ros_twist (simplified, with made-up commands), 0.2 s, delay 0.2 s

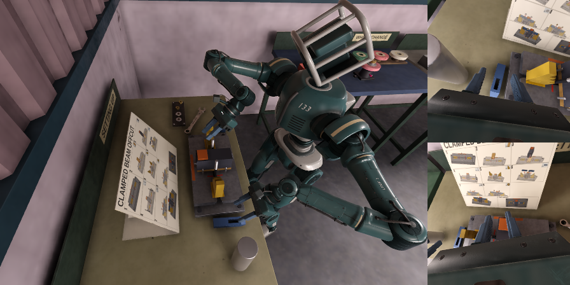R 479 -37 268, 72 3 -69, 4 -100 -1, 29. L 462 259 149, 67 -16 -73, -22 -97 0, 54. Base. Camera 712 516 896, -29 -60 -75, -92 38 5

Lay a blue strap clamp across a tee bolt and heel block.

right_twist: {linear: {x: 0.015, y: -0.199, z: 0.109}, angular: {x: 0.00, y: 0.00, z: 0.39}}
right_gripper: {position: 0.029}
left_twist: {linear: {x: -0.025, y: -0.007, z: -0.169}, angular: {x: 0.00, y: -0.04, z: -0.10}}
left_gripper: {position: 0.054}
cmd_vel: {linear: {x: 0.000, y: 0.000}, angular: {z: 0.00}}
